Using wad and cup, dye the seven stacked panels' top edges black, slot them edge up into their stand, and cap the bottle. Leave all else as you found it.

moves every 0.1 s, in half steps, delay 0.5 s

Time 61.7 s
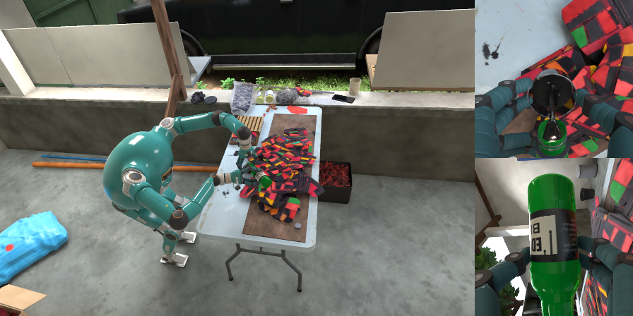C541 R498784533600501504499600501047t500468645i512533646m488531646e402779466 L482794559501600500589499546049t500532645i512467646m488466646e446751623

R500524500525500515500
R498522502525500513500
R498520502521500511500
R500512502515500509500
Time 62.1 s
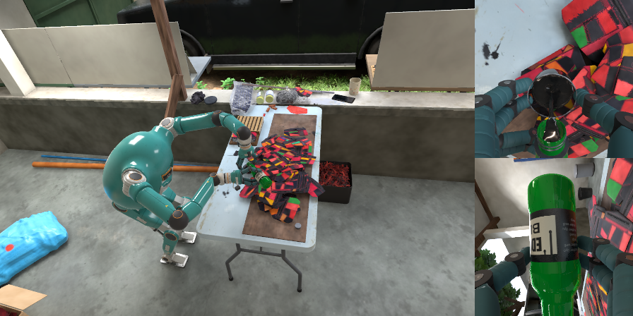C541 R498786533600504504496600507047t500468645i512533646m488531646e402781466 L482794559501600500589499546049t500532645i512467646m488466646e446751623

R500506500
R500502500502500500500
hold
R500500500500500500500
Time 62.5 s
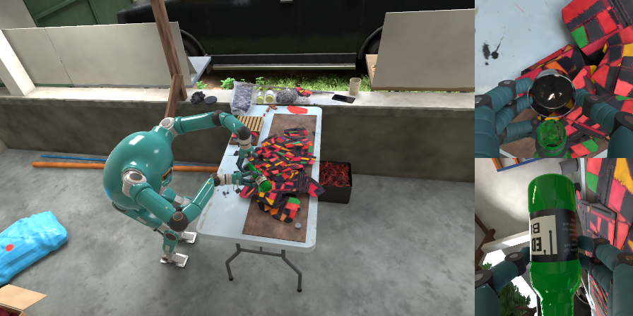C541 R497791533599512506487596525047t500468645i512533646m488531646e401784466 L482794559501600500589499546049t500532645i512467646m488466646e446751623

hold
hold
hold
hold
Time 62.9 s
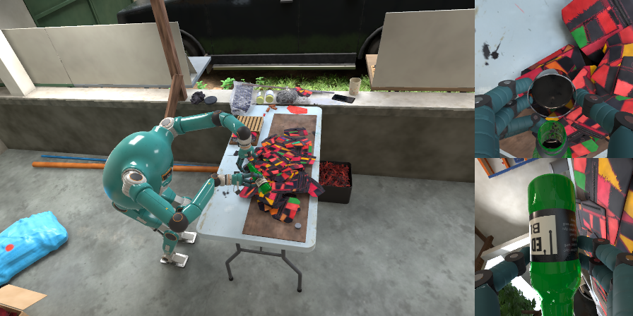C541 R497793533599515507484594530047t500468645i512533646m488531646e401784466 L482794559501600500589499546049t500532645i512467646m488466646e446751623

hold
R500498500
R500496500496500498500
R500492500492500496500
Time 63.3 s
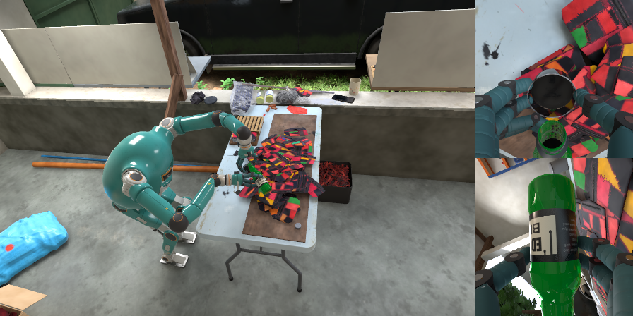C541 R498793533599515507484594530047t500468645i512533646m488531646e401784466 L482794559501600500589499546049t500532645i512467646m488466646e446751623

R500488500488500493500
R500484500485500491500
R498484500483500491500
R500484500483500491500
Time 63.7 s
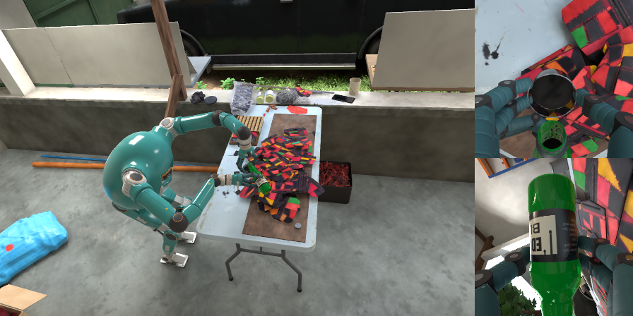C541 R498793533599515507484594530047t500468645i512533646m488531646e401784466 L482794559501600500589499546049t500532645i512467646m488466646e446751623

R500484498483500491500
R500484498483500491500
R500484500483500491500
R500484500483500491500
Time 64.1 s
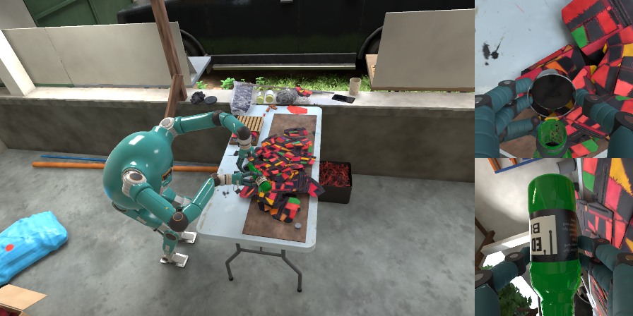C541 R498790533599510505489597521047t500468645i512533646m488531646e401782466 L482794559501600500589499546049t500532645i512467646m488466646e446751623

R500486500488500493500
R500492500492500494500
R500496500
R500498500498500500500
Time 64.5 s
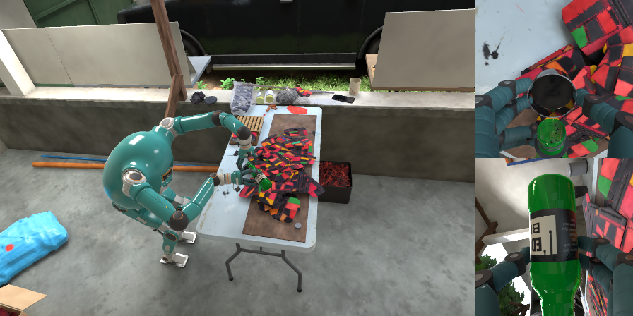C541 R497787533600505504495599509047t500468645i512533646m488531646e402781466 L482794559501600500589499546049t500532645i512467646m488466646e446751623

hold
hold
hold
Li500507499m500508499
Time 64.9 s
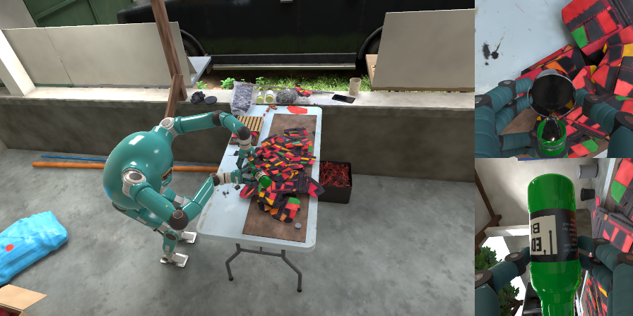C541 R498784533600500504500600499047t500468645i512533646m488531646e402780466 L482794559501600500589499546049t500532645i512467646m488466646e446751623

hold
hold
R500506500506500504500e500496498
R500512500512500507500
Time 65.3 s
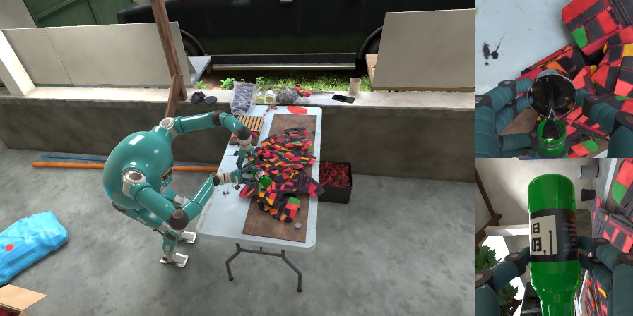C541 R498784533600500504500600499047t500468645i512533646m488531646e402780466 L482794559501600500589499546049t500532645i512467646m488466646e446751623

R500516500521500511500
R500522500525500513500
R500526500527500514500
R500526502527500514500
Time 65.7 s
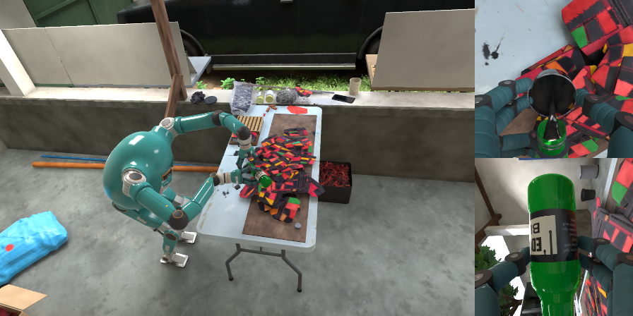C541 R498784533600500504500600499047t500468645i512533646m488531646e402780466 L482794559501600500589499546048t500532645i512467646m488467647e446751623

R498520502521500511500
R498514500515500509500
R500506500508500506500
R500502500
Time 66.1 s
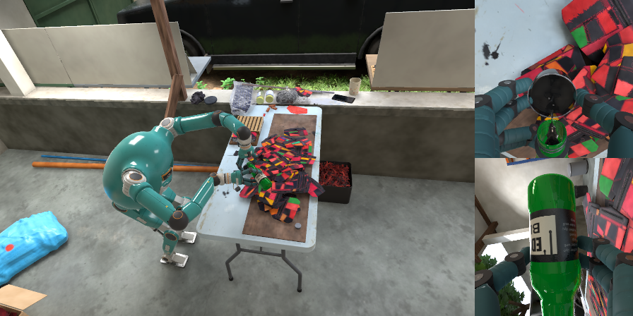C541 R498788533600507505493599513047t500468645i512533646m488531646e402781466 L482794559501600500589499546048t500532645i512467646m488467647e446751623

hold
hold
hold
hold
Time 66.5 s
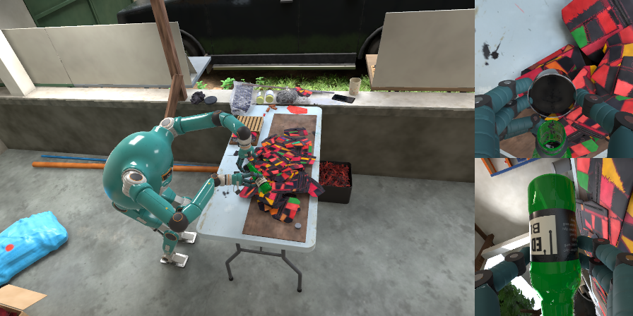C541 R497792533599514506484594529047t500468645i512533646m488531646e401783466 L482794559501600500589499546048t500532645i512467646m488467647e446751623

hold
hold
hold
hold
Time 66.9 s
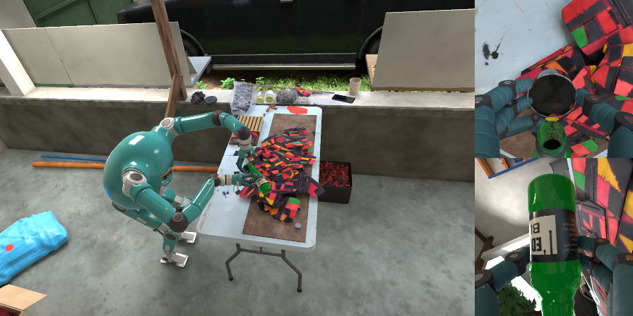C541 R497793533599515506484594530047t500468645i512533646m488531646e401784466 L482794559501600500589499546048t500532645i512467646m488467647e446751623

hold
R505498490510500503500
R513498479521500511500
R518498465531500518500
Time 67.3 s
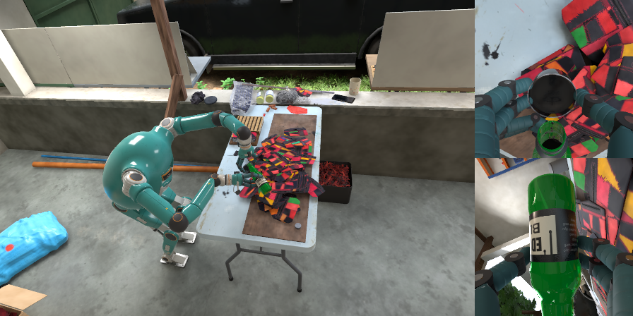C541 R497793533599515506484594530047t500468645i512533646m488531646e401784466 L482794559501600500589499546048t500532645i512467646m488467647e446751623

R521498457539500522500
R522496459543500523500
R520494463544500525500 L500500504
R514492465544500525500 L505498518500504502500
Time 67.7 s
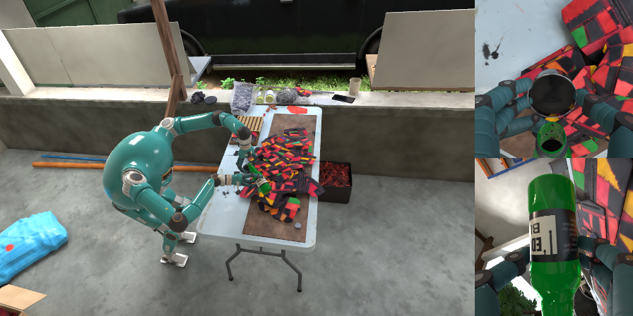C541 R498793532598516507483593533047t500468645i512533646m488531646e400784465 L482794559501600500589499546048t500532645i512467646m488467647e446751623

R510494461543504521500 L508496538500508502500
R503492456539516514500 L514494561500512500500
R495496452532530506500 L517492579500514500500
R487496449528540502500 L519492585500516500500
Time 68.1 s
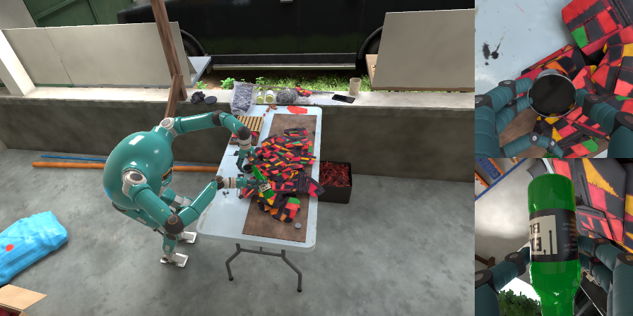C541 R502793524595528513470576558047t500468645i512533646m488531646e397781461 L482794559501600500589499546048t500532645i512467646m488467647e446751623

R485496447526542502500 L519492585500516500500
R483496445526542502500e494510496 L519490585500516500500
R483496445528544502500 L519492585500516500500
R483496445528544502500 L517492585502516500500
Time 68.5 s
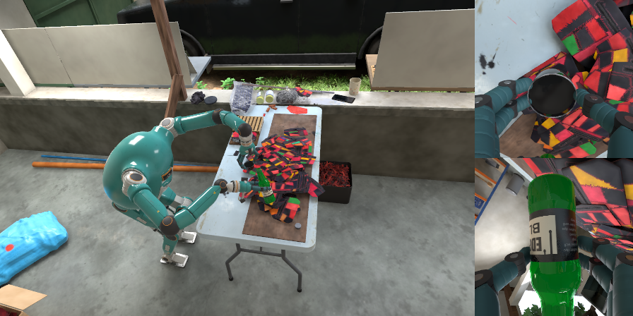C541 R504791514592536517467545583047t500468645i512533646m488531646e393780456 L485793569500600500592500540048t500532645i512467646m488467647e446752633

R485498449528542502500 L517492585502516500500
R489502453526542502500 L519492583500516502500
R494510458524540503500 L519492585500516502500
R500526466516526501500 L519492585500516500500
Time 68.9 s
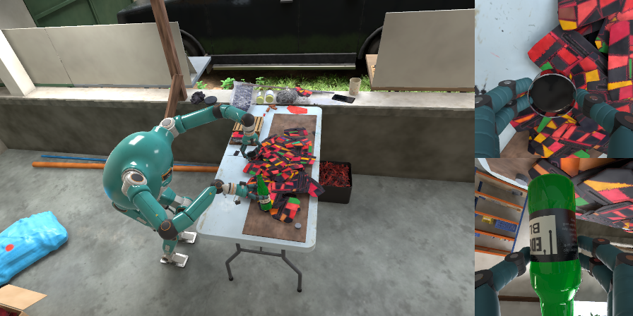C541 R500791502593536495495526596047t500468645i512533646m488531646e391783455 L489791588500600500596500528048t500532645i512467646m488467647e444752647

R506540472506512502500 L519492583500516498500
R513548481 L514492567502512500500
R515552491500500500500 L511494547502508500500
R512544497 L505498524
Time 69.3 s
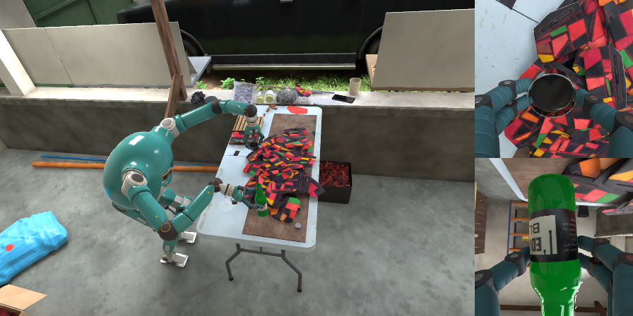C541 R497791490588541474526505596047t500468645i512533646m488531646e392786457 L493789607500600500599500516048t500532645i512467646m488467647e441751658

R506532500
R502520500 L500500500
R500512500
R500506500
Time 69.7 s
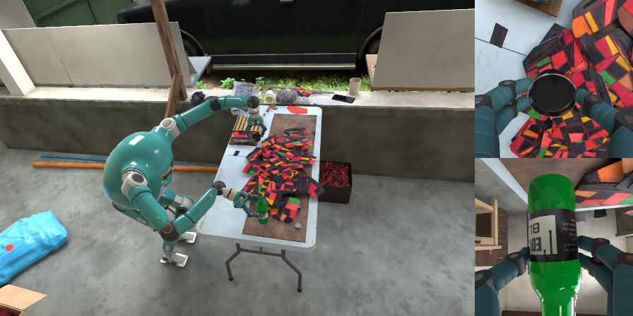C541 R499800485585543469534500594047t500468645i512533646m488531646e391791458 L497787623500600500600500506048t500532645i512467646m488467647e439751665

hold
hold
hold
hold
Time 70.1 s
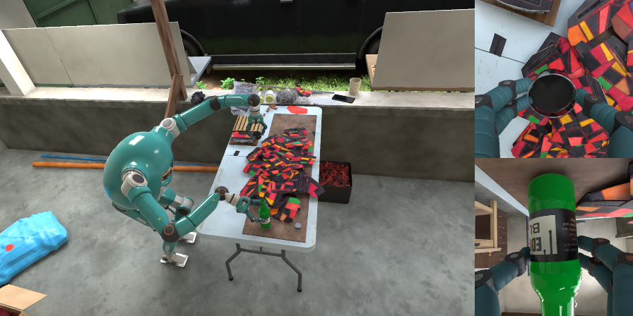C541 R500807484585542469534500594047t500468645i512533646m488531646e391794459 L498787625500600500600500505048t500532645i512467646m488467647e438751665

Rt500529490i500475494m500477494
Rt500514497i500489498m500490498
Rt500499500i500501500m500501500
Rt500498500i500502500m500502500
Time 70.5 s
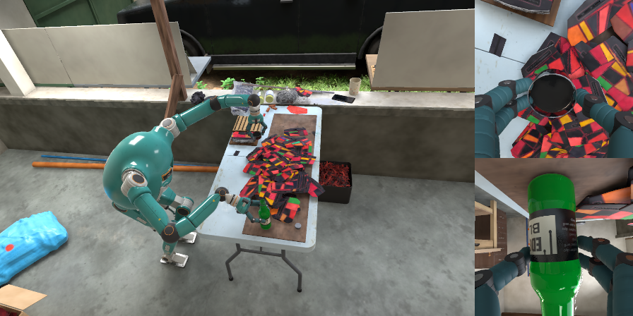C541 R500807484585542469534500594047t500468645i512533646m488531646e391794459 L498787625500600500600500505048t500532645i512467646m488467647e438751665

Rt500497500i500503500m500502500
Rt500497500i500503500m500503500
Rt500490500i500509500m500510500
Rt500488500i500510500m500513500
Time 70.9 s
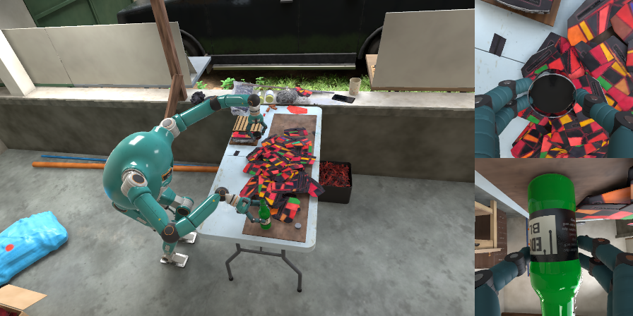C541 R500807484585542469534500594047t500468645i512534647m488531646e391794459 L498787625500600500600500505048t500532645i512467646m488467647e438751665

hold
hold
hold
hold
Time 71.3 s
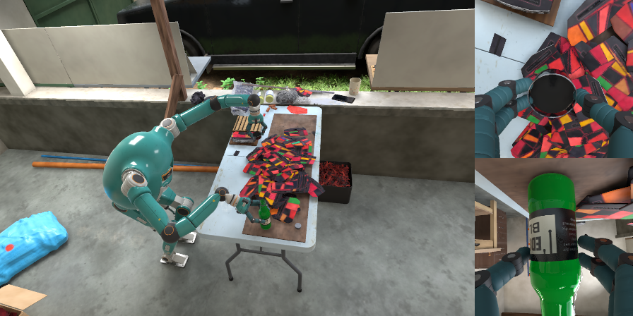C541 R500807484585542469534500594055t500464645i512537647m488535646e391794459 L498787625500600500600500505048t500532645i512467646m488467647e438751665

hold
hold
Rt500499500i500501500
R490494503t500496500i500504500m500504500
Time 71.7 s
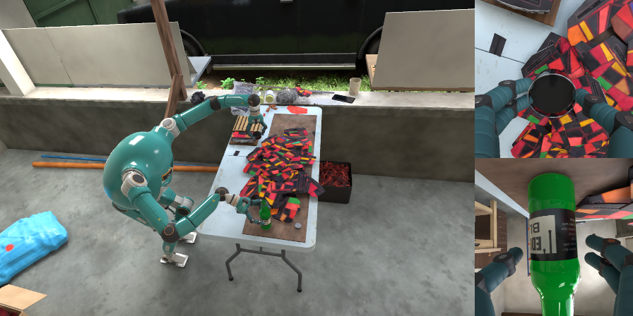C541 R500807484585542469534500594076t500453645i512546647m488546646e391794459 L498787625500600500600500505048t500532645i512467646m488467647e438751665

R474488508
R457480515 L500498500500502500500
R441472520
R433466518e479480477
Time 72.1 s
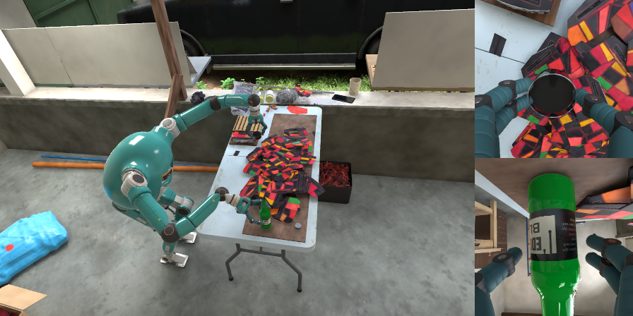C541 R500807484585542469534500594077t500453645i512546647m488547646e391794459 L498787625500600500600500505048t500532645i512467646m488467647e438751665

R433466516e478476475
R438466510493482514500t500491500i500509500m500508500
R448470501482458531500t500485501i500517500m500517500
R455470493476444541500t500478501i500522500m500522500
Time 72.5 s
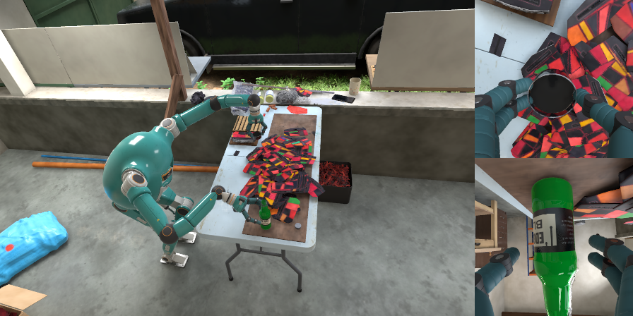C541 R493804487585542469534500594084t500449645i512550647m488550646e387793456 L498787625500600500600500504048t500532645i512467646m488467647e438751665

R457472491475440546500
R459470488475440546500t500491499
R461468486477438545500t500497499
R461468488477438545500
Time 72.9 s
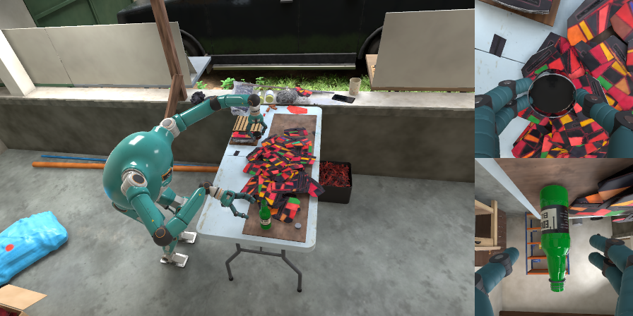C541 R479796490585547476524506597093t500444645i512555647m488555647e380783448 L498787625500600500600500504048t500532645i512467646m488467647e438751665

R461470488475438546500
R461472490475438546500
R461472492475438546500
R461472490473440546500t500501500
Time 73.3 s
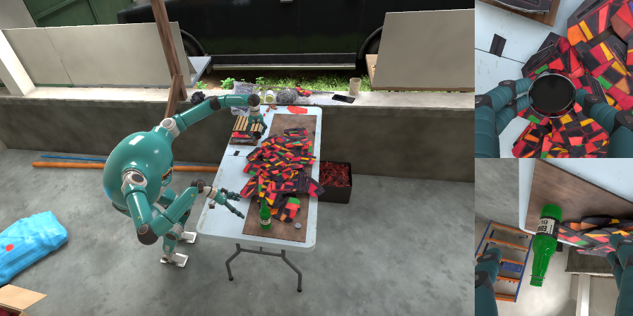C541 R470792489573569497482524595126t500426646i512574647m488574646e373770443 L498787625500600500600500504048t500532645i512467646m488467647e438751665

R463474490473440546500e550454539 Le500502500
R470478494476448539500e534442534
R476482495482462529500e520452525
R486492497489478517500e511472515
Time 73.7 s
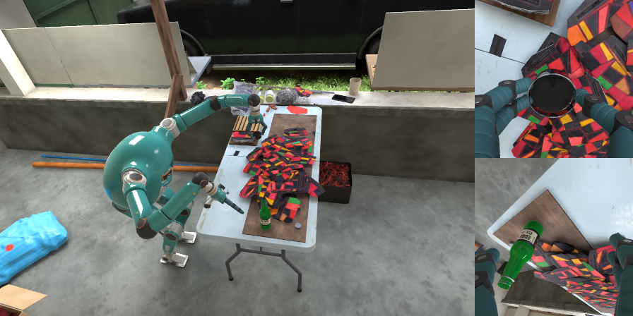C541 R460784486538592510428522566126t500424645i512574647m488574646e380761447 L498787625500600500600500504048t500532645i512467646m488467647e438751665

R494498498e500488504
hold
hold
hold
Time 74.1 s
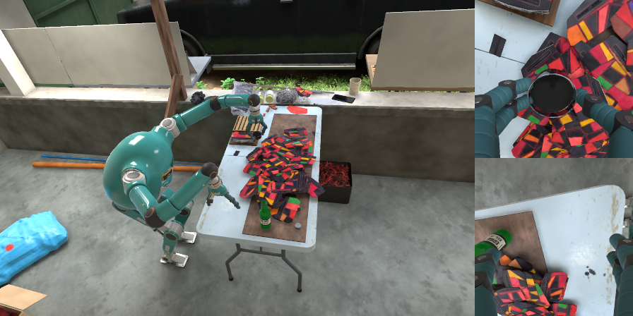C541 R452780485508600504405506531126t500425645i512574647m488574646e387753452 L498787625500600500600500504048t500532645i512467646m488467647e438751665

hold
B500501500
B499503500
B498506500
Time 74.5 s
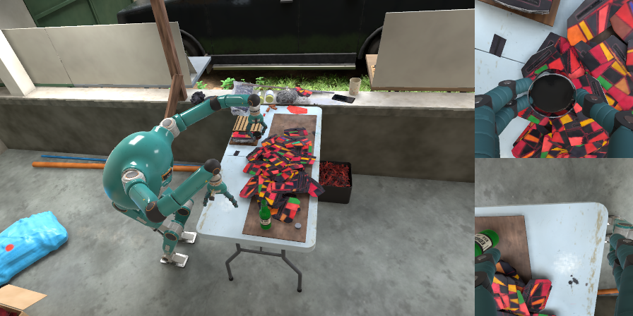C541 R450778484500600500402500522126t500425645i512574647m488574646e388749454 L498787625500600500600500504048t500532645i512467646m488467647e438751665

B498510500
B498513500
B497515500
B496518500
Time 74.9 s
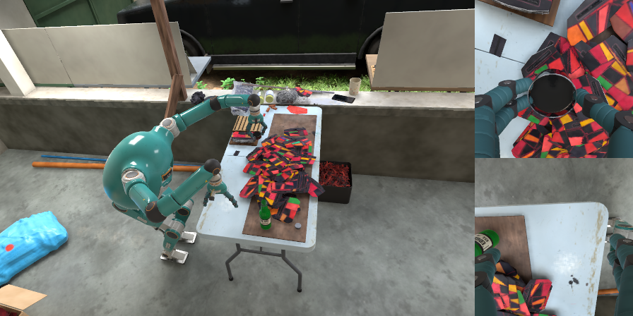C541 R450779485500600500402500522126t500425645i512574647m488574646e388749455 L498787625500600500600500504048t500532645i512467646m488467647e438751665

B496521500
B495523499
B495525499
B494527500
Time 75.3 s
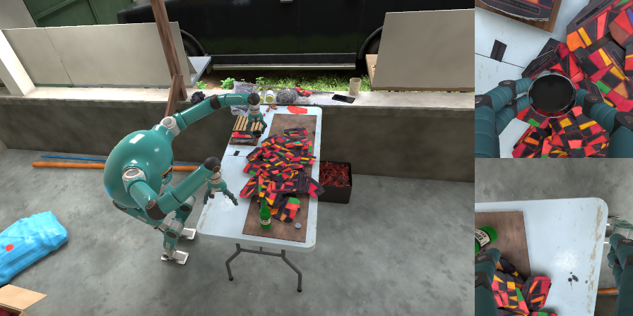C541 R450779489500600500402500522126t500425645i512574647m488574646e388749460 L498787630500600500600500504048t500532645i512467646m488467647e439751671

B494530500
B493532500
B493534500
B493535500
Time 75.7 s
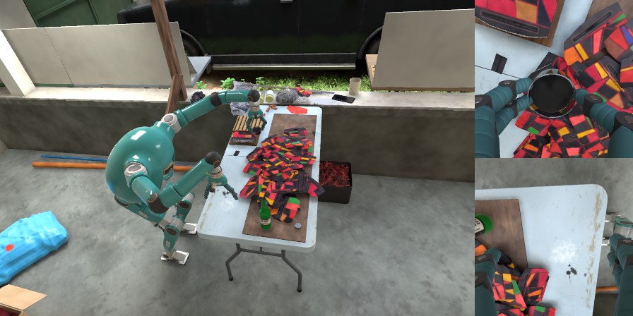C541 R450779498500600500402500522126t500425645i512574647m488574646e388749467 L498787638500600500600500504048t500532645i512467646m488467647e439751678

B493536499
B492537499
B492538500
B492538500
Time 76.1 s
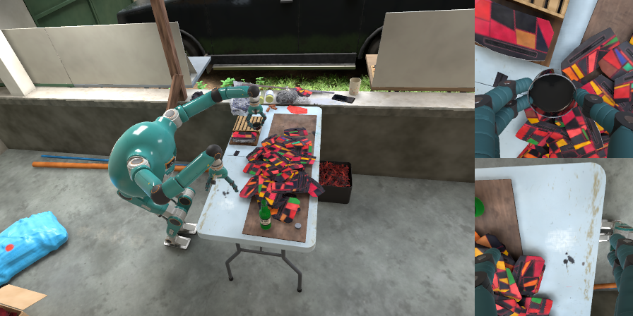C541 R450779511500600500402500522126t500425645i512574647m488574646e388749481 L498787651500600500600500504048t500532645i512467646m488467647e439751691

B492539499
B492539499
B492539500
B492539500
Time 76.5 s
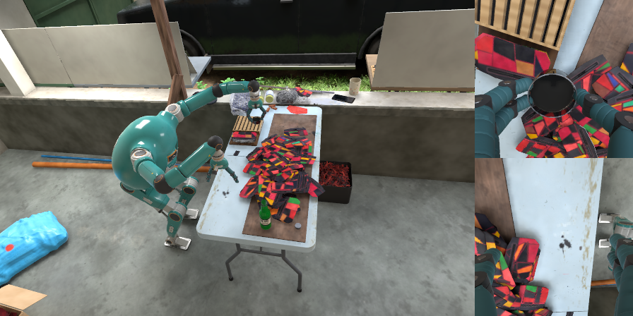C541 R450779529500600500403500522126t500425645i512574647m488574646e388749501 L499787669500600500600500503048t500532645i512467646m488467647e440751712

B492538500
B492537499
R500500498 B492536499
B493535500
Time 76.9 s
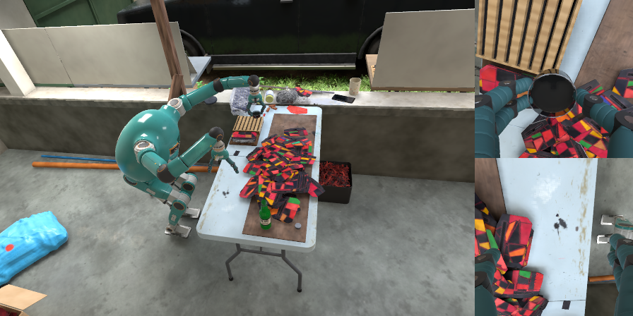C541 R451779544500600500403500522126t500425645i512574647m488574646e389749514 L499787684500600500600500503048t500532645i512467646m488467647e440751725

B493533500
B493532500
B494530500
B495528500
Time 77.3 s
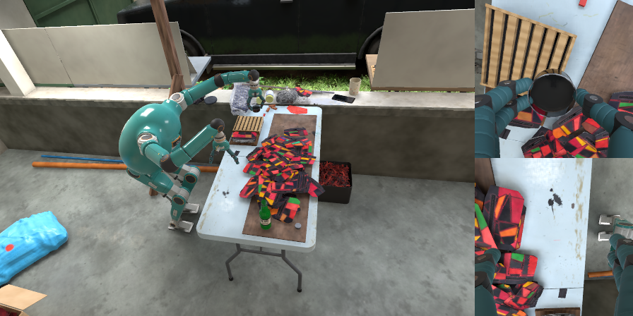C541 R451779563500600500403500523126t500425645i512574647m488574646e389749535 L500787703500600500600500503048t500532645i512467646m488467647e441751746

B495526499
B495523499
B495520500
B496518500
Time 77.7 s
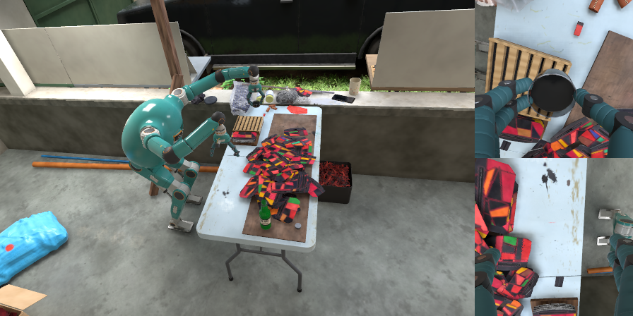C541 R451779576500600500403500523126t500425645i512574647m488574646e389749547 L500787716500600500600500503048t500532645i512467646m488467647e441751757

B497516500
B498513500
B498509500
B498506500
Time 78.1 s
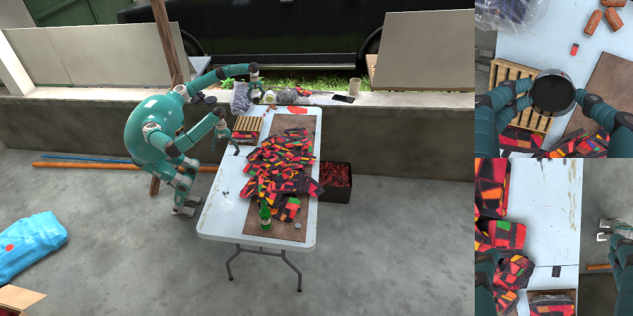C541 R452779588500600500403500523126t500425645i512574647m488574646e389749558 L501787728500600500600500503048t500532645i512467646m488467647e442751768

B499503500
hold
hold
hold
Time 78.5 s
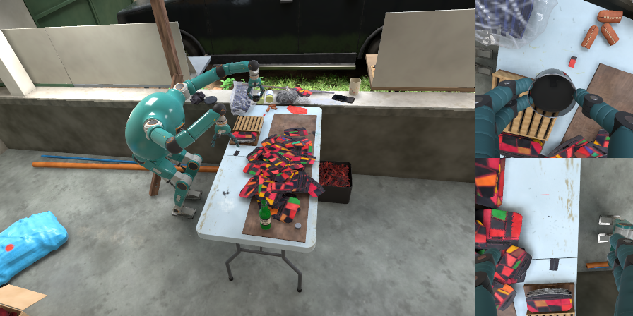C541 R452778595500600500403500523126t500425645i512574647m488574646e390749565 L501787735500600500600500503048t500532645i512467646m488467647e442751776

hold
hold
hold
R507508522e511494509 L494516498
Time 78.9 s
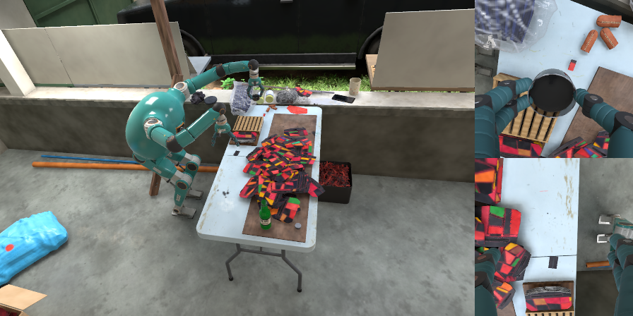C541 R452779597500600500403500523126t500425645i512574647m488574646e390749567 L501787737500600500600500503048t500532645i512467646m488467647e442751777

R517516547e519488519 L488534499
R524524575e532482532 L482552499500502500500
R531532590e545488543 L478564499
R534536598e553502551 L474572498
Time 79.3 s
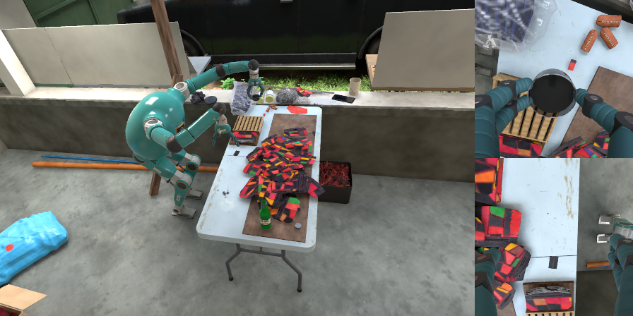C541 R452779597500600500403500523126t500425645i512574647m488574646e390749567 L501787737500600500600500503048t500532645i512467646m488467647e442751777

R536536600e555512557 L474570498498502500500
R536536600e556516563 L480564497
R536534600502498500500e552516567 L488554499
R534534600e548510573 L496546498
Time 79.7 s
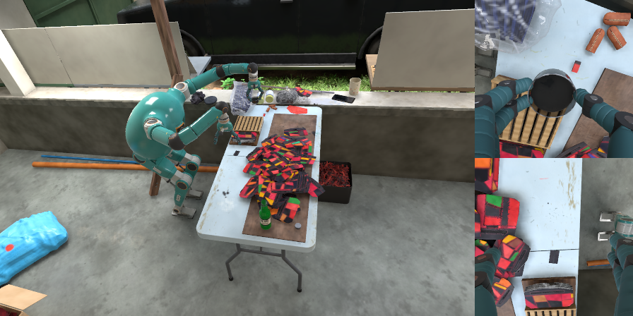C541 R455782606500600500403500523126t500425645i512574647m488574646e394746571 L498794736500600500600500502048t500532645i512467646m488467647e441754781

R534536600 L498540500
R536534600 L500528500
R534534596 L500520500
R527528579 L500512500
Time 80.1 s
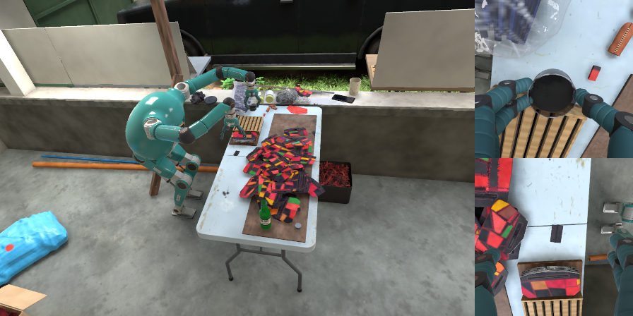C541 R463790628500600499403500523126t500425645i512574647m488574646e406748584 L493809736500600500600500501048t500532645i512467646m488467647e438759787

R519520557
R510510529
hold
hold
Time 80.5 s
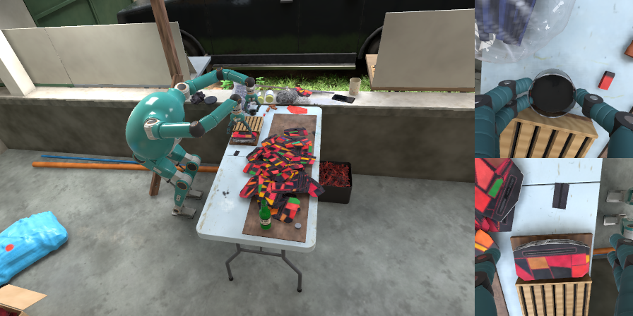C541 R472798653499600500402499522126t500425645i512574647m488574646e419752606 L492819736500600500600500501048t500532645i512467646m488467647e438763788

hold
hold
L500502500
L500506500
